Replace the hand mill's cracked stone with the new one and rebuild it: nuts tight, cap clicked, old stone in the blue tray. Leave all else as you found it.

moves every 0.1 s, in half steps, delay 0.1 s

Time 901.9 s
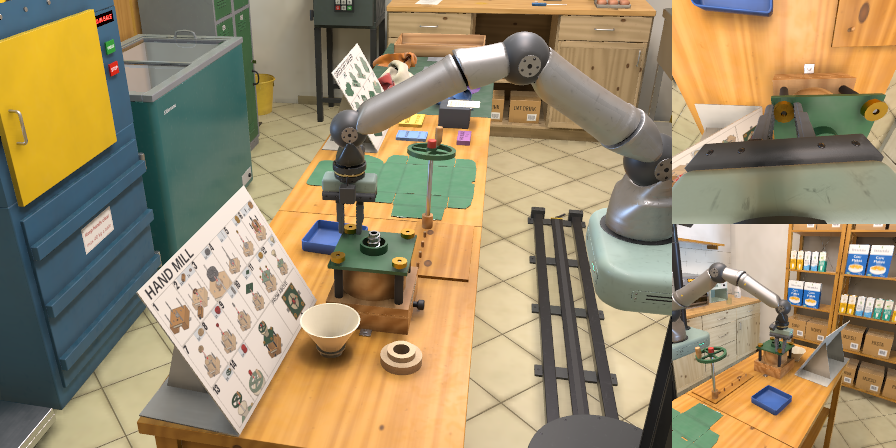C528 R506678583500600500600500495027e590586586

R500500500500390500500
R500500500500390500500
R500500500500390500500
R500500500500390500500
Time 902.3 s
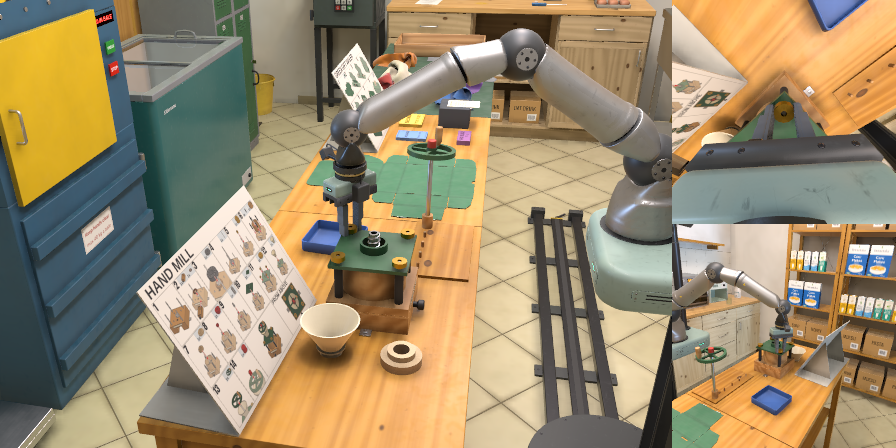C528 R506678583500600500570500572027e590586592

R500500500500390500500
R500500500500390498500
R500500500500390498500
R500500500500390500500
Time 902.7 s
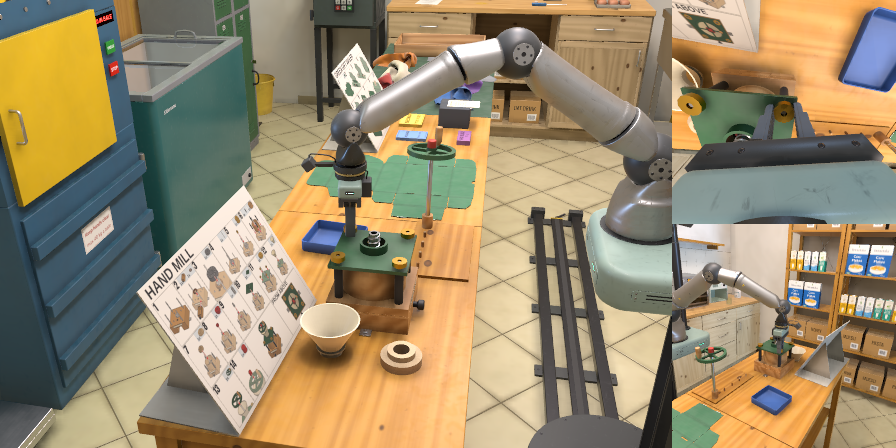C528 R506678583500600500493500600027e589587598

R500500500500390500500
R500500500500390500500
R500500498500390500500e495514532
R500500498500390500500
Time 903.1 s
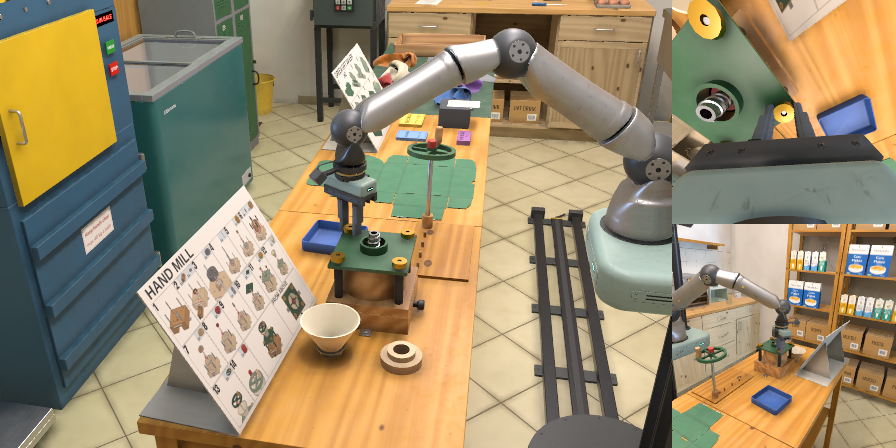C528 R506678583500600500421500561027e589588604

R500500498500390500500
R500500498500390500500
R500500498500390500500
R500500498500390500500
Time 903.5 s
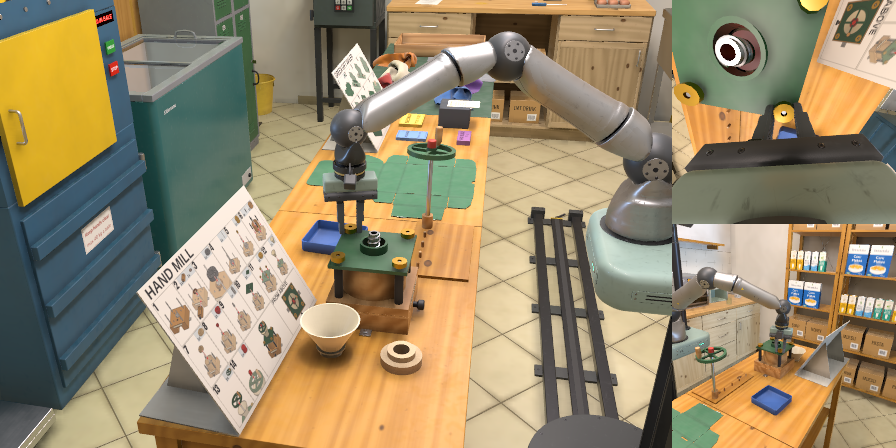C528 R506678583500600500402500481027e588591610

R500500498500390500500
R500500498500390500500
R500500498500398500500
R500500500500438500500
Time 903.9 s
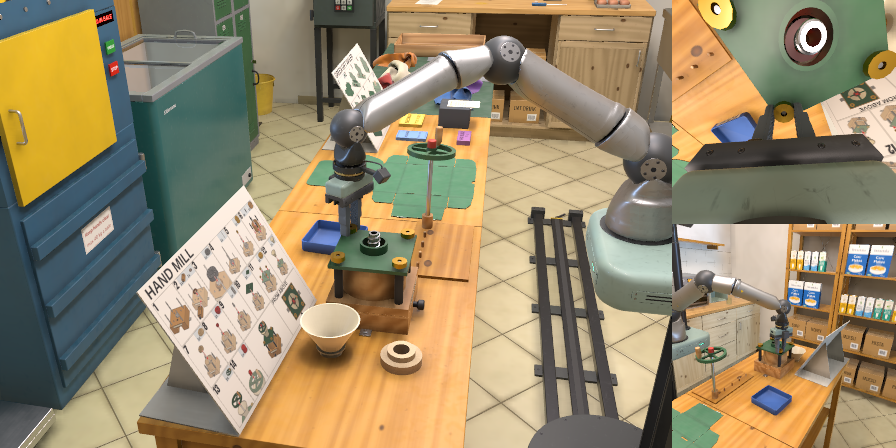C528 R506678583500600500449500414027e587595615

R500500500500478500500
hold
hold
R500500498500502500515
